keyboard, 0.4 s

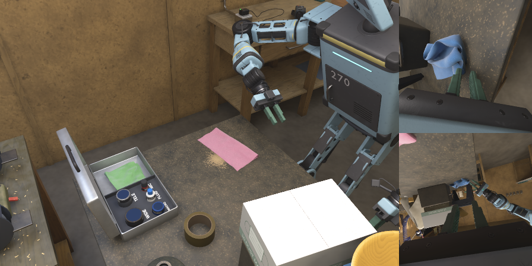R 298 758 969, 38 38 -84, 91 0 41, 28. L 526 898 575, -59 77 -26, 70 64 31, 18. Base. Camera 930, 0 65 76, 100 0 0

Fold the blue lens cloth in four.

L> a6 f2 s3 e1
